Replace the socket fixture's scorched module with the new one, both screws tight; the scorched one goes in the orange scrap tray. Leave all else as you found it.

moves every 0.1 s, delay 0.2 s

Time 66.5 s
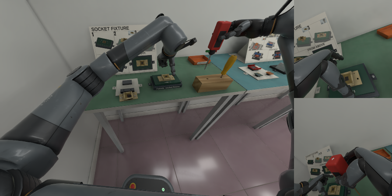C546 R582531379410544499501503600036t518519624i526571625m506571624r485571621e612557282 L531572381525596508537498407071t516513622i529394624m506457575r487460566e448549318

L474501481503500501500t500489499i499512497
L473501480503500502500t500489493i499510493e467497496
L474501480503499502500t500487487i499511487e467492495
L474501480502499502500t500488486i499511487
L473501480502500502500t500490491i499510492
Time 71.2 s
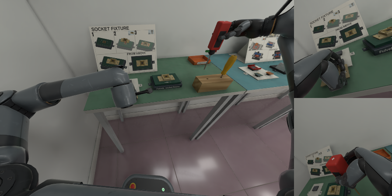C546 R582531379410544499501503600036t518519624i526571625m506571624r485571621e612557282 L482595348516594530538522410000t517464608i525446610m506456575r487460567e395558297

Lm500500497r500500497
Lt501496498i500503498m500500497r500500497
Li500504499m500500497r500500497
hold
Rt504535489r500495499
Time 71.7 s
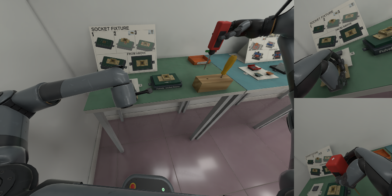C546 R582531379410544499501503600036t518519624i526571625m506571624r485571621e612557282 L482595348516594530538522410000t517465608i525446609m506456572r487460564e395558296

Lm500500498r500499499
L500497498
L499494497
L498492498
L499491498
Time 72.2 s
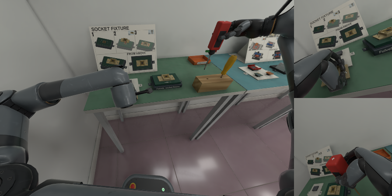C546 R582531379410544499501503600036t518519624i526571625m506571624r485571621e612557282 L482594348516594530538522410000t517465608i525446610m506456569r487459561e395557296

L500487498
L500481500
L501477502
L504476503499500501500
L512480507498501502500
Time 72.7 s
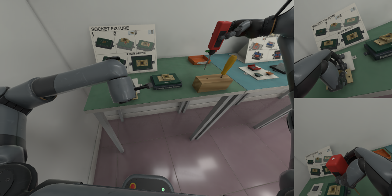C546 R582531379410544499501503600036t518519624i526571625m506571624r485571621e612557282 L482586347516594530538522410000t517465608i525446610m506456569r487459561e395554297

L522485513497502502500
L532492520495502502500
L540497525494503503500
L544499527494503504500e545490526
L545499527494503504500e547488522
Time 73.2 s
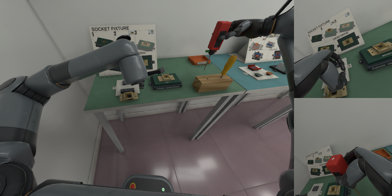C546 R582531379410544499501503600036t518519624i526571625m506571624r485571621e612557282 L493578355513596523535517408000t517465608i525446610m506456569r487459561e406551306

L545498527494503504500
L545499527495503503500
L545500528495504503500
L544499528494504503500
L541499526495503503500
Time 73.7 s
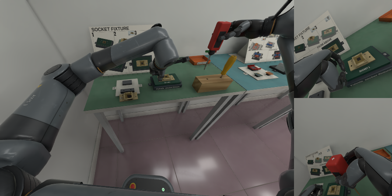C546 R582531379410544499501503600036t518519624i526571625m506571624r485571621e612557282 L518578369506599510528508404000t517465608i525446610m506456569r487459561e433547317

L536500522496502502500
L526503515497502501500
L516506510
L507510506500501500500
L501512502
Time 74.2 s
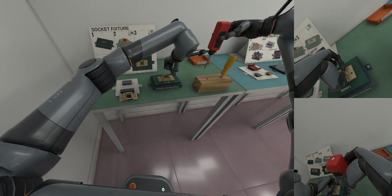C546 R582531379410544499501503600036t518519624i526571625m506571624r485571621e612557282 L537579380501600500524500403000t517465608i525446610m506456569r487459561e460542316

L499508500
hold
hold
hold
hold
L500501500
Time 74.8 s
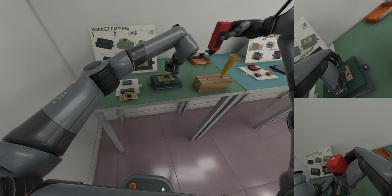C546 R582531379410544499501503600036t518519624i526571625m506571624r485571621e612557282 L538583381501600500523500403000t517465608i525446610m506456569r487459561e463544316

L500502499
L500503499
L500503499
L500503499
L500503499
L500503500
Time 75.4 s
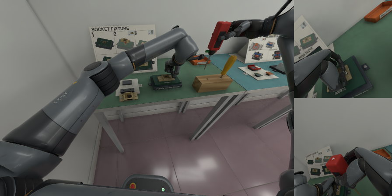C546 R582531379410544499501503600036t518519624i526571625m506571624r485571621e612557282 L538585381501600500523500403000t517465608i525446610m506456569r487459561e463544316

L500502500
L499501499
hold
hold
hold
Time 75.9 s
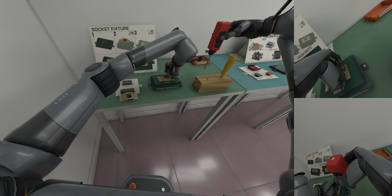C546 R582531379410544499501503600036t518519624i526571625m506571624r485571621e612557282 L538586381501600500523500403000t517465608i524447610m506456569r487459561e463545316

hold
Lt501498499i500502499
Lt500501500i500501500
L500500500i500499500
Lt500502500i500498500
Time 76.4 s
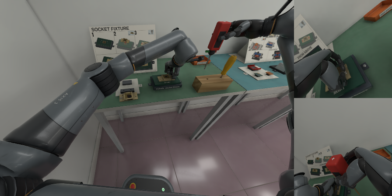C546 R582531379410544499501503600036t518519624i526571625m506571624r485571621e612557282 L538586381501600500523500403000t517465608i524447610m506456569r487459561e463545316

Lt500503500i500496500
Lt500507500i501491500m500500503r500500502
Lt500504499i501492499m500500504r500501504
Lt500501499m500500505
Lt500499500i500499500r500500503
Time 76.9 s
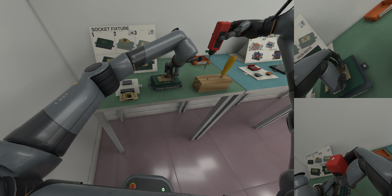C546 R582531379410544499501503600036t518519624i526571625m506571624r485571621e612557282 L538586381501600500523500403006t517470608i525440610m506456570r487459563e463545316

Lm500500502
L499496499r500500501
L499489499
L498483499
L494479497500499500500e496493501
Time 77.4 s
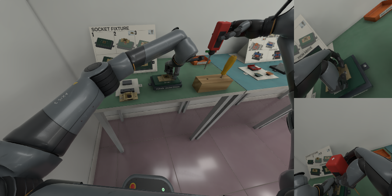C546 R582531379410544499501503600036t518519624i526571625m506571624r485571621e612557282 L538585381501600500523500403007t517470608i525437609m506456574r487460566e463545316

L483482491500497500500e482499503
L469491484500495500500
L458498480500494500500
L454500477499494501500
L453501475499493501500
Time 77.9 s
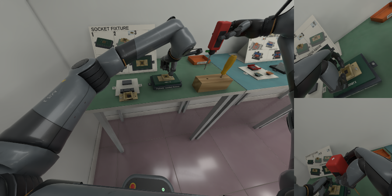C546 R582531379410544499501503600036t518519624i526571625m506571624r485571621e612557282 L529577376502600501528500404007t517470608i525437609m506456574r487460567e455543317

L453501475499493501500e454493495
L452501476499493501500e453487491
L452500476499493501500e456484488
L452501475499493500500e456483484
L452501475499493500500e458485481
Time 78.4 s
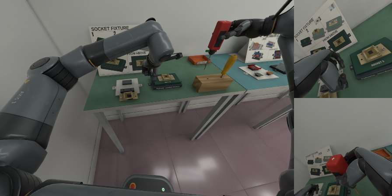C546 R582531379410544499501503600036t518519624i526571625m506571624r485571621e612557282 L503577364501600501540501408007t517470608i525437609m506456574r487460567e429541316

L453501475499493501500e461483478
L453501475498493501500e462486475
L455502477498493501500e464492474
L459503479499493501500
L468505483499495500500
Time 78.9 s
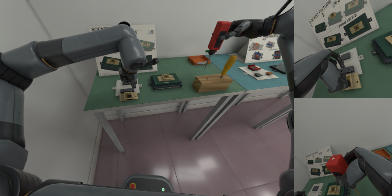C546 R582531379410544499501503600036t518519624i526571625m506571624r485571621e612557282 L477578350501600500551500414007t517470608i525437609m506456574r487460567e406533304

L478507489499497500500
L487510493499498501500
L493513496
L497515498500499500500
L498514499
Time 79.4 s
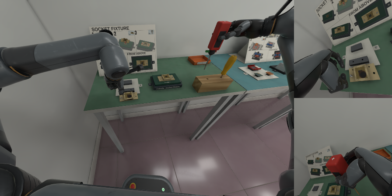C546 R582531379410544499501503600036t518519624i526571625m506571624r485571621e612557282 L464583344500600500557500418007t517470608i525437609m506456574r487460567e394532294

L499514499
L500515499
L500511500
hold
L500501499
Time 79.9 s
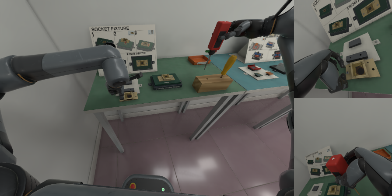C546 R582531379410544499501503600036t518519624i526571625m506571624r485571621e612557282 L463591343500600500558500419007t517470608i525437609m506456574r487460567e393535294

hold
hold
hold
L499502501
L499505502501501500500
L499507501
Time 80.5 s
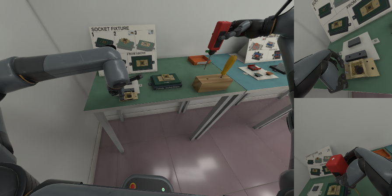C546 R582531379410544499501503600036t518519624i526571625m506571624r485571621e612557282 L463591343500600500558500418007t517470608i525437609m506456574r487460567e393536294

L499506500
L500505500
L500504500
hold
hold
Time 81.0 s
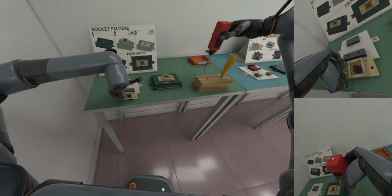C546 R582531379410544499501503600036t518519624i526571625m506571624r485571621e612557282 L463595344500600500557500418007t517470608i525437609m506456574r487460567e393537294

Lt500498500i500503500
Lt500496500i499506500
Lt500496500
Lt500497500i499506500
Lt500497500i499506500
Lt500497500i499506499
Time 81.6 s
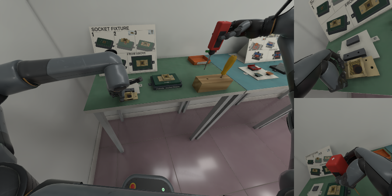C546 R582531379410544499501503600036t518519624i526571625m506571624r485571621e612557282 L463595344500600500557500418001t517467608i525442609m506456574r487460567e393537294

Lt500500499i500501499
Lt501499499i500502498m500500499r500500499
Rt505535489m500490497 Lt501498498m500500497r500500497
Lt501497499i500503499
Lm500500497r500500497
